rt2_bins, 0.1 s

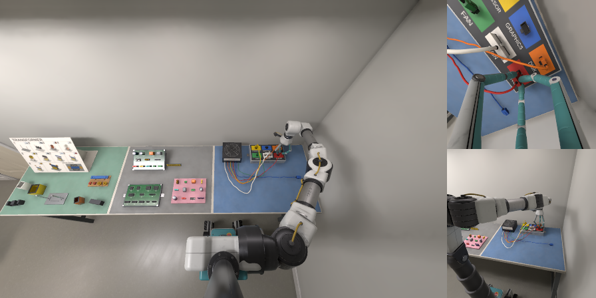R 640 -443 89, -6 -1 -100, 47 -88 -2, 12, tips 0 -18 199, -1 -1 193, -16 9 199. Base. Camera 41 -11 1199, 49 0 -87, -1 -100 0

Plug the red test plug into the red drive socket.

0 129 128 128 128 126 128 255 128 128 128 128 128 128 128 128 128 128 128 128
